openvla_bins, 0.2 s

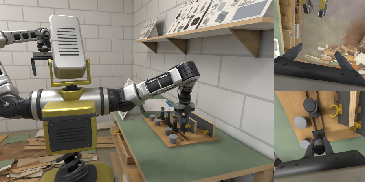R 278 189 1063, -1 98 22, 96 -5 28, 27. L -504 -101 994, -1 98 22, -96 5 -27, 110. Base. Camera 1371, 1 -98 -22

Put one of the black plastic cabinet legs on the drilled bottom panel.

127 89 120 128 129 127 1 128 128 128 128 128 128 255 128 128 128
